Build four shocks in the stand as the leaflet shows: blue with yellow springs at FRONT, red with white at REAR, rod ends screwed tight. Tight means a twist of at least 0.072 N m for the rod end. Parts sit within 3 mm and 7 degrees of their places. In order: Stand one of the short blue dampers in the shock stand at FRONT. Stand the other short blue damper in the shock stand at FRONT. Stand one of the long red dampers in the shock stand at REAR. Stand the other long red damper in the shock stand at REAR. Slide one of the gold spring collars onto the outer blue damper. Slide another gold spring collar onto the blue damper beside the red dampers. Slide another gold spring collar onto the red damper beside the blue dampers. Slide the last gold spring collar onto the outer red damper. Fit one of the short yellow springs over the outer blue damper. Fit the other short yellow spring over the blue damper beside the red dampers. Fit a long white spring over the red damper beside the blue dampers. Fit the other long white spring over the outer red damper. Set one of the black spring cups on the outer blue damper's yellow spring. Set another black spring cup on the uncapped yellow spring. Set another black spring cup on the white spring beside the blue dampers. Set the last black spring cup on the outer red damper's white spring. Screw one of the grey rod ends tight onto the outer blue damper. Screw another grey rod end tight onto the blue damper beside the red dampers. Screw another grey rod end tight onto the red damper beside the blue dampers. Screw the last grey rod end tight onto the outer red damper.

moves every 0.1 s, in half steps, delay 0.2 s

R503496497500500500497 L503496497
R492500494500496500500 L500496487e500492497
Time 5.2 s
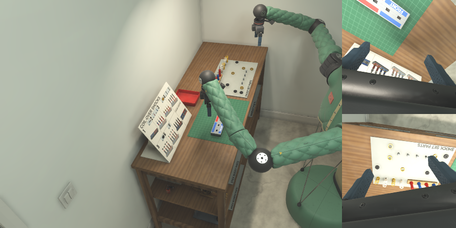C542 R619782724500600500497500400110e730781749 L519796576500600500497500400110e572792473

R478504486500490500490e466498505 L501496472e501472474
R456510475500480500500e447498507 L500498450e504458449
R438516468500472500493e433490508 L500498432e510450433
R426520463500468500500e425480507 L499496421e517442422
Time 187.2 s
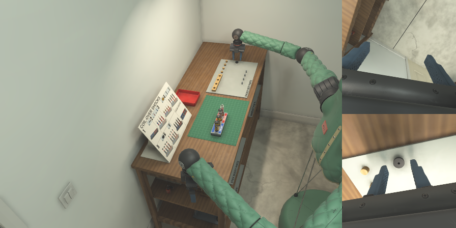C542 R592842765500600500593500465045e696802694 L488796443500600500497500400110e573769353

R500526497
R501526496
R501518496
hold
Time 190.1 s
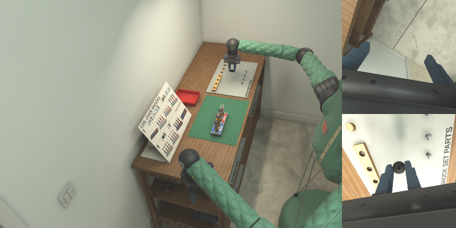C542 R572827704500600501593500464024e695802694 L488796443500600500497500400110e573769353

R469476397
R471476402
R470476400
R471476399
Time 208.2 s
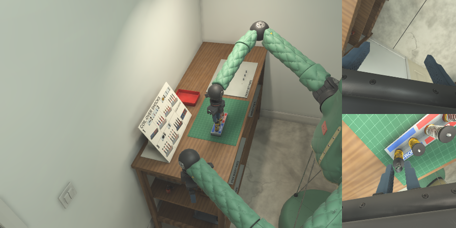C542 R530823579500600500563500577022e610731670 L488796443500600500497500400110e573769353

R503496500500392500500
R501496498500392500500e487520500
R501496498500392500500
R503498500500418500500
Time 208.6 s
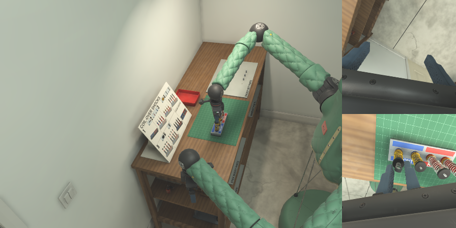C542 R530822579500600500485500599022e610735671 L488796443500600500497500400110e573769353

R503496500499462502500
hold
R501498498500500500500
R501498498500500500478
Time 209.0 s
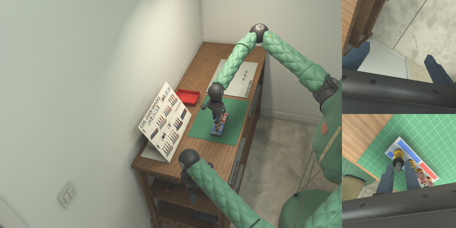C542 R530823579500600500441500581022e610737672 L488796443500600500497500400110e573769353

hold
hold
hold
hold
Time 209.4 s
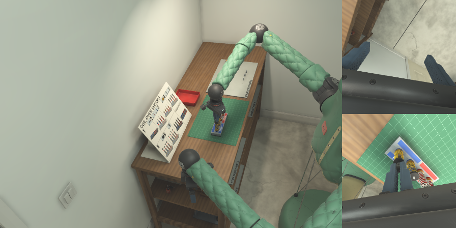C542 R530823579500600500440500580006e610737672 L488796443500600500497500400110e573769353

hold
R503496500500546500500e487502491
R503496500500594500500
R501496498500606500500e486486485
R501496498501608498500e485490487
R501496498501608498500
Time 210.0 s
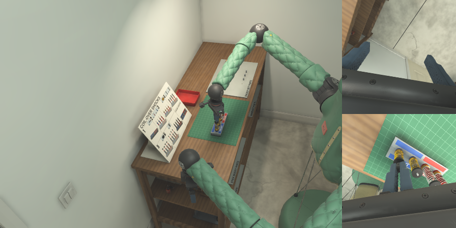C542 R530823579500600500472500596006e610736672 L488796443500600500497500400110e573769353

R501496498500608500500e486490488
R503496500500608500500
R503498500500608500500
R503498500502610501500e486486485
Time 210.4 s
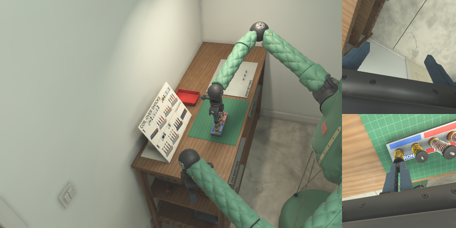C542 R529823579500600500552500585006e610733671 L488796443500600500497500400110e573769353

R503496500500608500500
R501496498500610500500e486488485
R501496498501608498500
R503496500500608500500
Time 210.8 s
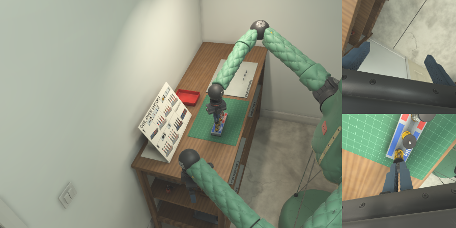C542 R530823579500600500598500518006e610729670 L488796443500600500497500400110e573769353

R503496500500608500500e486484483
R503496500500610500500
R503498500500608500500e484486481
R501498498500606500500
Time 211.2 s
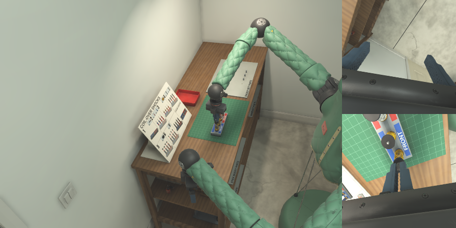C542 R530823579500600500580500440006e610725668 L488796443500600500497500400110e573769353

R501496498500610500500e484482481
R503496500500610500500
R503496500500610500500
R503496500500610500500e485478477
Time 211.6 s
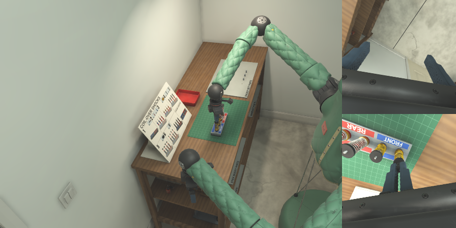C542 R530823579500600500509500400006e610720665 L488796443500600500497500400110e573769353

R501496498500608500500
R503496500500610500500
R503496500500608500500e484476473
R503496500500608500500
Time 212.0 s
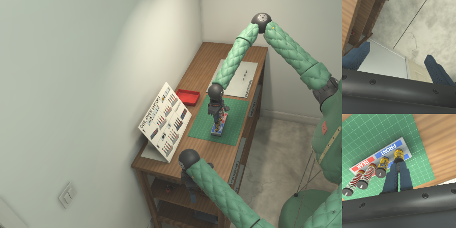C542 R530823579500600500432500427006e610714662 L488796443500600500497500400110e573769353

R503498500500608500500
R503496500500610500500
R501496498500600500500e482474466
R501496498500562500500
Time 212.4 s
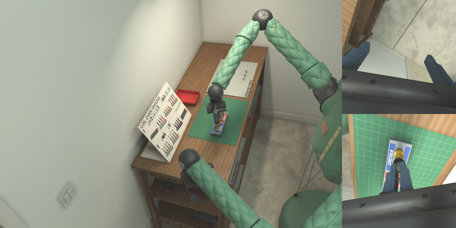C542 R530823579500600500400500502006e610706656 L488796443500600500497500400110e573769353

hold
hold
R503498500500500500500
hold
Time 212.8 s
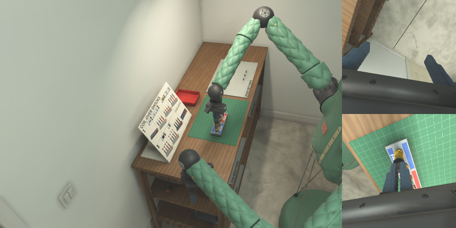C542 R530823579500600500412500548006e609701653 L488796443500600500497500400110e573769353

R503496500500500500516
hold
hold
hold
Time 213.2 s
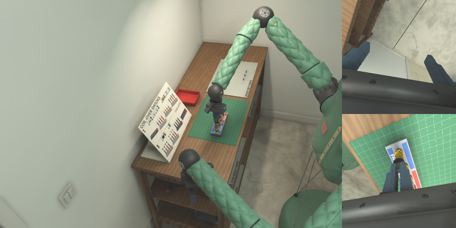C542 R530823579500600500412500548007e609701653 L488796443500600500497500400110e573769353

R502498501500492500500
R502498501500454500500
R503498500500412500500
R503498500500394500500
